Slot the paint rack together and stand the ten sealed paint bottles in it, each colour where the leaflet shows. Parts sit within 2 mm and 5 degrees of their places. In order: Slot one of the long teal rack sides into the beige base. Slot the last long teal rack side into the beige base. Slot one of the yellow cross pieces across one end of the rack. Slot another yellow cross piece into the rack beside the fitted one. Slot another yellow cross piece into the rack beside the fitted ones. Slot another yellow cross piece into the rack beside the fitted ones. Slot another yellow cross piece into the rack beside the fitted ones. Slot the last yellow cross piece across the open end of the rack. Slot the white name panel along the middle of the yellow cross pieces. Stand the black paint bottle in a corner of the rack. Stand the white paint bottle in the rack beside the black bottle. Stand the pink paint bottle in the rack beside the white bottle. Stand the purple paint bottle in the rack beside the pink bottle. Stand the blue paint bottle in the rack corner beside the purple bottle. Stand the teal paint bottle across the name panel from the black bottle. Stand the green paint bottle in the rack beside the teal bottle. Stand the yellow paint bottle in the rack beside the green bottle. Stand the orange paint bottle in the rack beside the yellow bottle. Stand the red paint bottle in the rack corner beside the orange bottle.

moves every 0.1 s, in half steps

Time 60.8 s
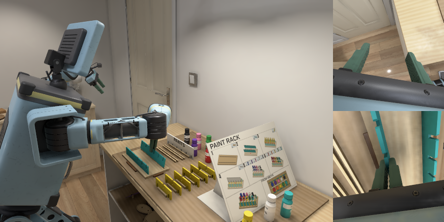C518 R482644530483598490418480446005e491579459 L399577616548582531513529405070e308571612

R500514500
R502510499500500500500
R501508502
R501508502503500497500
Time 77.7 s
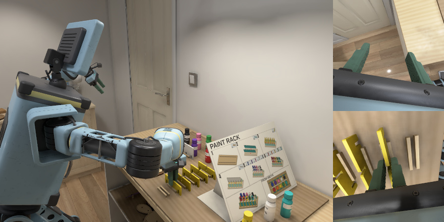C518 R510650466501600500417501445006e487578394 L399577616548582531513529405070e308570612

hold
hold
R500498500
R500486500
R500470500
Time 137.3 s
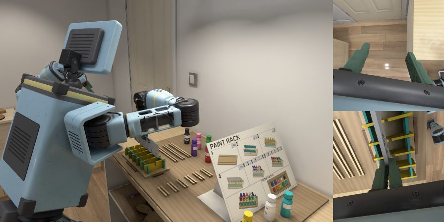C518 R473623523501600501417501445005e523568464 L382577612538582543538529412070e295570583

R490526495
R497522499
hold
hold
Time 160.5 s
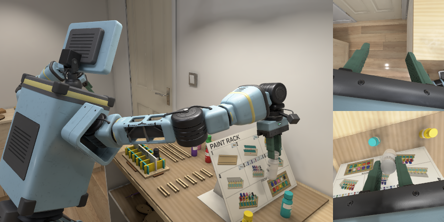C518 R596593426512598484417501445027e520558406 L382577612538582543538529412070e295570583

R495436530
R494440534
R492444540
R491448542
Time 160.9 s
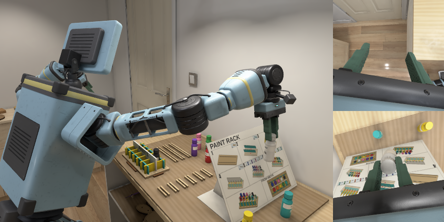C518 R595580433511598484417501445027e521552414 L382577612538582543538529412070e295570583

R490452545
R488456546
R486460551
R483462556
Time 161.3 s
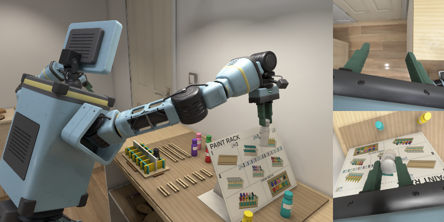C518 R592570443511598484417501445027e521547421 L382577612538582543538529412070e295570583

R481470557
R479474556
R478480554
R475482557e498484527
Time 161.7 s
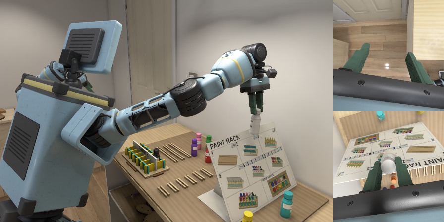C518 R588564455511598484417501445027e521543428 L382577612538582543538529412070e295570583

R473486562e495482526
R470488561
R480494538
hold
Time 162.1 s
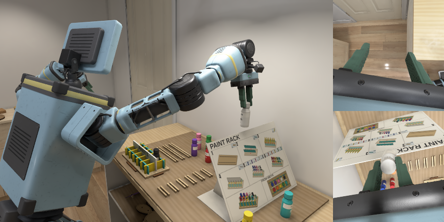C518 R582562467512598484417501445027e520540432 L382577612538582543538529412070e295570583

hold
hold
R481498529
R465498559
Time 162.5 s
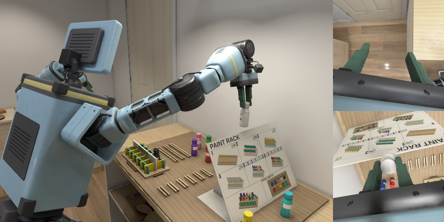C518 R581562468511598484416501445027e520540433 L382576612538582543538529412070e295570583

R454500569
R453504566
R448510564
R440514566
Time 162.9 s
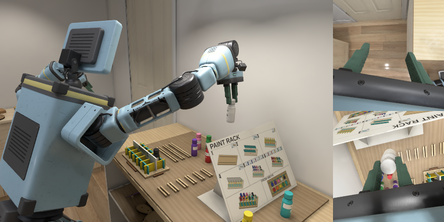C518 R571563483511598484417501445027e520540437 L382577612538582543538529412070e295570583

R430516568e497494514
R420520570
R414522566
R411522558
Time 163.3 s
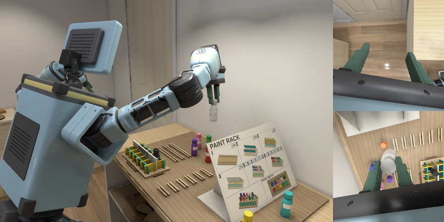C518 R554567498512598484417501445027e520539439 L382577612538582543538529412070e295571583

R410524550
R409524547e496492517
R405524542
R402526536
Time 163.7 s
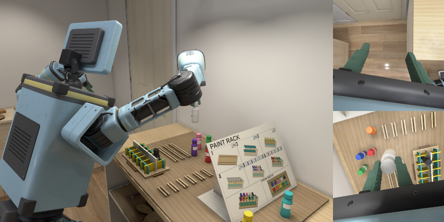C518 R537572507511598484417501445027e519538443 L382576612538582543538529412070e295570583

R403532527
R404534525500500500500
R409534519
R411536515e494494522
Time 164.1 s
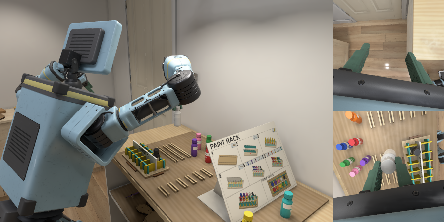C518 R513580514512598484417501445027e519539447 L382577612538582543538529412070e295570583

R418538511e494494522
R424540508e496500523
R433542505e496502523
R439544503
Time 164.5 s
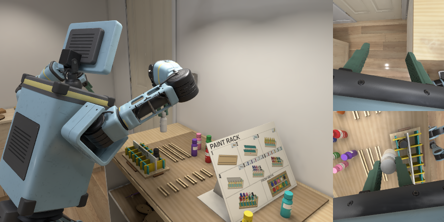C518 R497589516512598484417501445027e518538452 L382577612538582543538529412070e295571583

R447544501
R458544502
R466546500
R470550501
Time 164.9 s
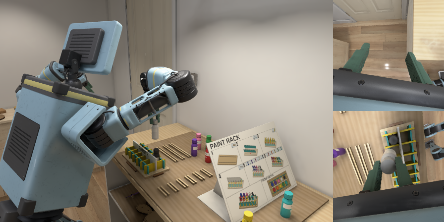C518 R487599516511598484417500445027e518540457 L382577612538582543538529412070e295571584

R478554500
R485560500e504518516
R493566498e504522516
R497566499e507526512
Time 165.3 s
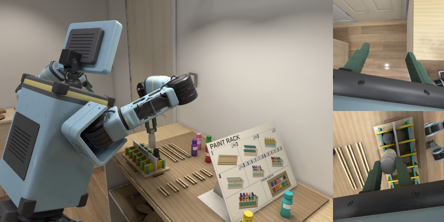C518 R484612516511598484417500445027e519544461 L382576612538582543538529412070e295570583

R500554500
R500534500
R500518500
R500506500
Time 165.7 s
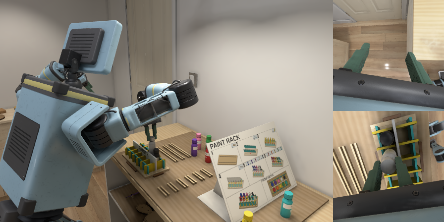C518 R484620516511598484417500445027e520549463 L382577612538582543538529412070e295570583

hold
hold
R499502496
R495506493502500499500
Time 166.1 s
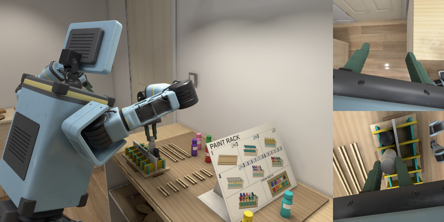C518 R483621516511598484417500445027e520549462 L382577612538582543538529412070e295570583

R496514495
R497520499
R500526500
R500530500
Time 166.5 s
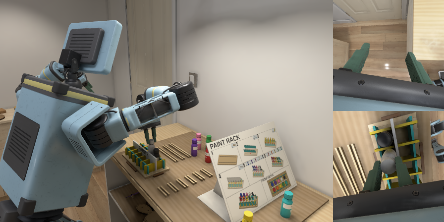C518 R483624515511598485417501445027e520551463 L382577612538582543538529412070e295570583

R500530500
R500528500
R500524500
R500520500
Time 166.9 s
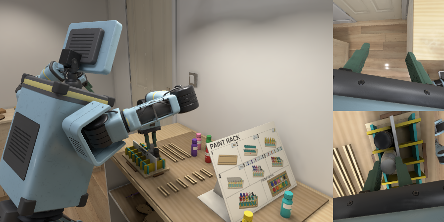C518 R483631515511598485417501445027e521554464 L382577612538582543538529412070e295570583

R498514501
R500508500
R500506500
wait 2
R499500503
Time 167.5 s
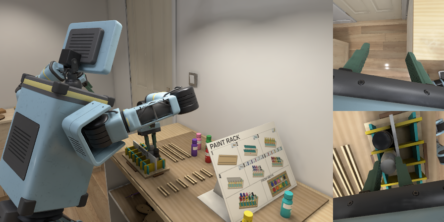C518 R483632515511598484417501445027e521555465 L382577612538582543538529412070e295570583

R500496504
R500502504
R500510500e499500503
R500510500e500500504
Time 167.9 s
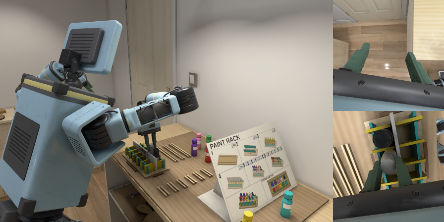C518 R483632516511598485417501445027e521555465 L382576612538582543538529412070e295570583

Re501502502
hold
R501510497501500502500
hold
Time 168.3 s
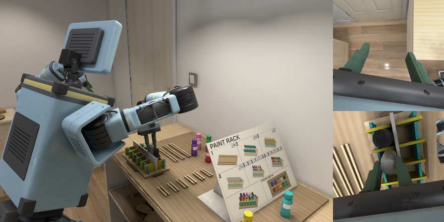C518 R483632516512598484417501445027e520555465 L382577612538582543538529412070e295570583

R500500500500500500500
hold
hold
hold
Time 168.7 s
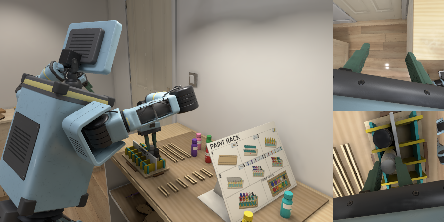C518 R483632516511598485417501445027e520555465 L382577612538582543538529412070e295570583

R500500500500500500510
hold
hold
hold
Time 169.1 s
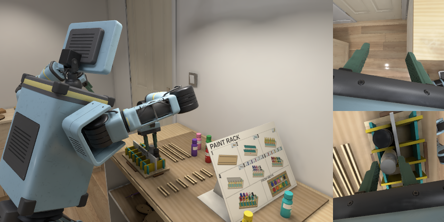C518 R483632516511598485417501445037e520555465 L382577612538582543538529412070e295570583

hold
R500492500
R500482500
R502468499
R502458499501500502509
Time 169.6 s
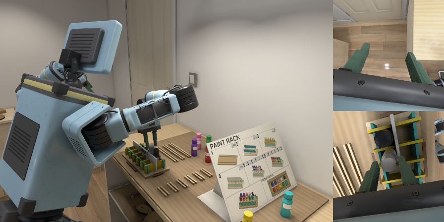C518 R483629516511598485417501445037e520553464 L382577612538582543538529412070e295570583

R512460508
R526470518498498501500
R544480530497490497500
R560488539494480496500
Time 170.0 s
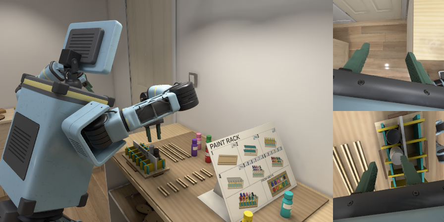C518 R488622519512598484418501442046e520551463 L382577612538582543538529412070e295570583

R575496548494472496500e494502517
R582502551493466494500e492506524
R586504556495464493500e491506527
R586506556495464493490
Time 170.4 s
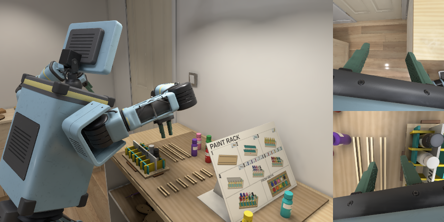C518 R505621530519597483434500425046e519552468 L382576612538582543538529412070e295570583

R586508556494464491500
R586508556494462491500
R585506557496462491500
R587506558498462490510
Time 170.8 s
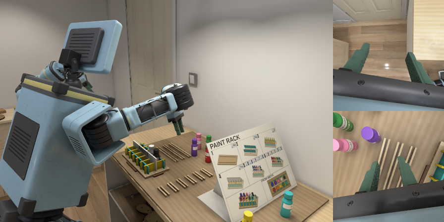C518 R524623542529595486457500410036e516555475 L382577612538582543538529412070e295570583

R585506559498464490500
R585506559498464490500
R578506556499468492500
R568504548501474491500
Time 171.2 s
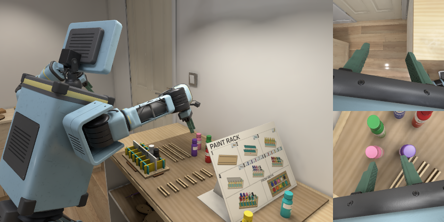C518 R542624554537593492481499402046e513561483 L382577612538582543538529412070e295570583

R551502536502484493500
R534504525
R518502514
R507502506
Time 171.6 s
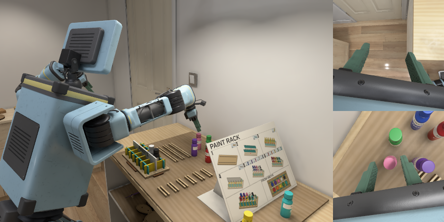C518 R550624560540591495488500401046e510564488 L382577612538582543538529412070e295570583

hold
hold
R498514501500498500500
R498528501
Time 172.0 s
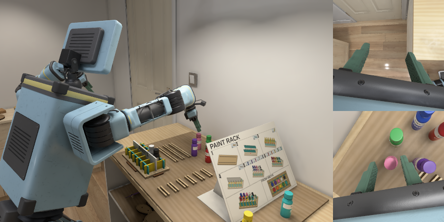C518 R550625560540591496488501401046e510565488 L382577612538582543538529412070e295570583

R498540501
R498542501
R499536498
R500524500
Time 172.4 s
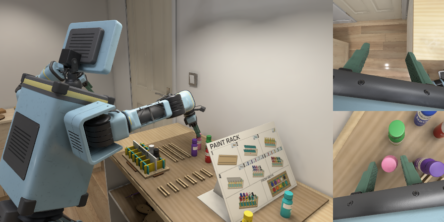C518 R550633560540591496489500401046e510569489 L382577612538582543538529412070e295570583

R500514500
hold
hold
R500498500500500500460
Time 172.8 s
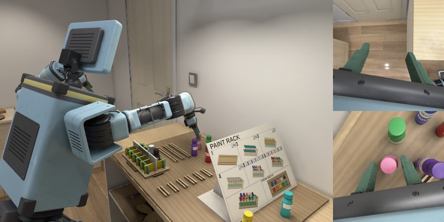C518 R550635560540591496489500401046e510570489 L382577612538582543538529412070e295570583

R500498500500500500460
R500500500500500500460
R500500500500500500471
R500498500
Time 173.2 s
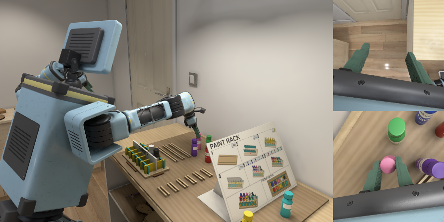C518 R550635560540591496489501401027e510570489 L382577612538582543538529412070e295570583

R500486500
R499468498
R491458495
R481456490e507460484
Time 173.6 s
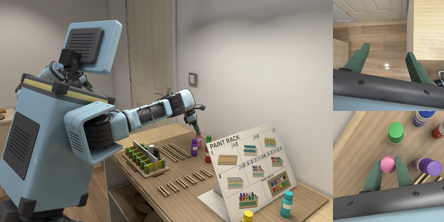C518 R549630560540591496489501401027e511566488 L382577612538582543538529412070e295570583

R461458483500504500500e509456475
R442460473500510500500e511458474
R425464463500516500500
R410468456501520502500
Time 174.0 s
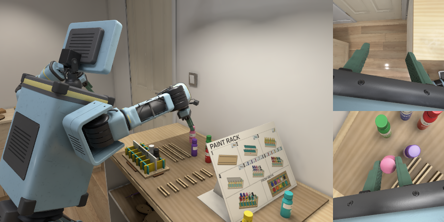C518 R538621554541591494482501402027e513557482 L382576612538582543538529412070e295570583

R402470452499524503500
R401470451498524501500
R401472451498524501500
R399470451500524500500e491464493
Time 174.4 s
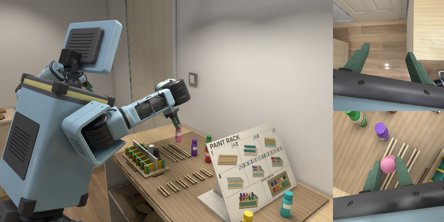C518 R517615544538591487466501406027e513550477 L382577612538582543538529412070e295570583

R400470453500524500500
R400472453498524501500
R402472452499524503500
R402476452501524502500
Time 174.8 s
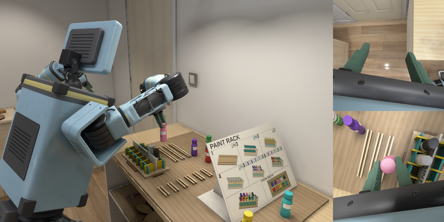C518 R496609534535592481451501413027e511544477 L382577612538582543538529412070e295570583

R413484459500520500500e481476512
R425494467498514501500e480478514
R446508476498508501500e488494513
R466524485e496508512
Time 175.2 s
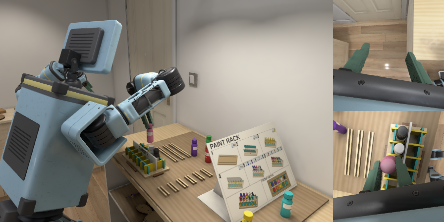C518 R480608526533591477442501419027e507540479 L382577612538582543538529412070e295570583

R484544493
R496554500
R500552500
R500536500
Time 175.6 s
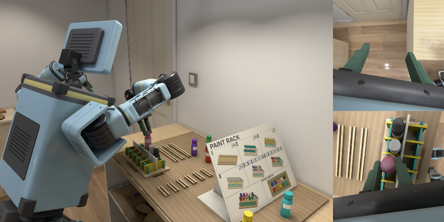C518 R478618525533591477441500419027e508545482 L382577612538582543538529412070e295570583

R500518500
hold
hold
R495504498501502502500
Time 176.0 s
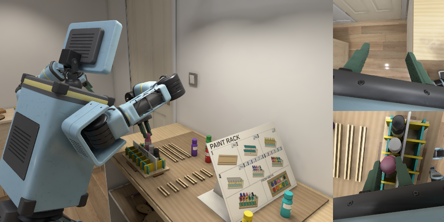C518 R478620525533592477441501419027e508546483 L382577612538582543538529412070e295570583

R491508495
R494514496
R499520498
R500526500
